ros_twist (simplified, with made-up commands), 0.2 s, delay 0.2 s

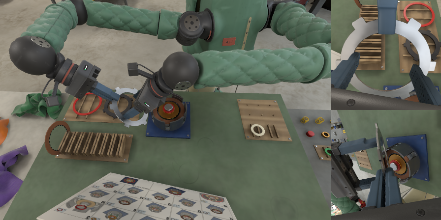R 497 -631 256, 22 67 -71, -22 -67 -71, 3. L 512 -585 219, -23 -67 -71, -88 45 -14, 80. Camera 839 -536 629, -56 10 -82, 24 97 -5

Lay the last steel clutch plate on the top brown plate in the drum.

right_twist: {linear: {x: 0.000, y: 0.000, z: 0.000}, angular: {x: 0.00, y: 0.00, z: 0.00}}
right_gripper: {position: 0.025}
left_twist: {linear: {x: 0.000, y: 0.000, z: 0.000}, angular: {x: 0.00, y: 0.00, z: 0.00}}
left_gripper: {position: 0.082}
